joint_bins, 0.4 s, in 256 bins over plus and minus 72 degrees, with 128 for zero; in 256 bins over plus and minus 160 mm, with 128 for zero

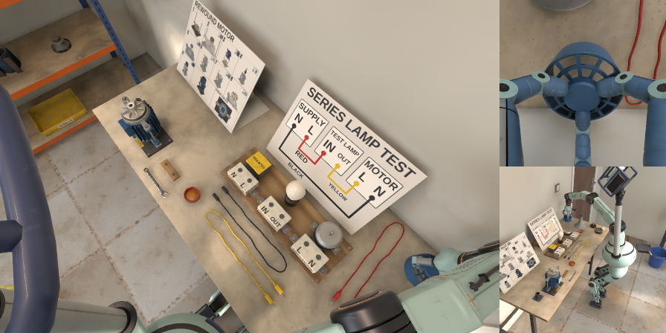R joints 21 49 54 3 67 -81, 600 -236 88, 1 -1 -100, 51 86 -1, 34, tips 0 -25 132, 21 13 132, -21 12 132. Torso joints 244. Base. Camera 188 50 865, 28 33 -90, 76 -65 0

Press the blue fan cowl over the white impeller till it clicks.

116 103 158 126 123 141 34 128 134 123 122 125 120 134 126 121 128 128 128 128
